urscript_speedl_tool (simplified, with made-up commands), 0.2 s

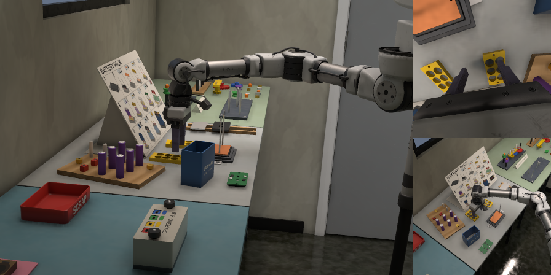R -63 505 1668, 0 100 0, -18 0 -98, 68. Base. Camera 548, 1 28 96, 100 -4 0

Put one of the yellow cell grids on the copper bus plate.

speedl(in_tool([-0.048, 0.095, 0.056, 0.00, 0.00, 0.02]), a=5)
rq_move(98)
set_base([0.000, 0.000, 0.00])
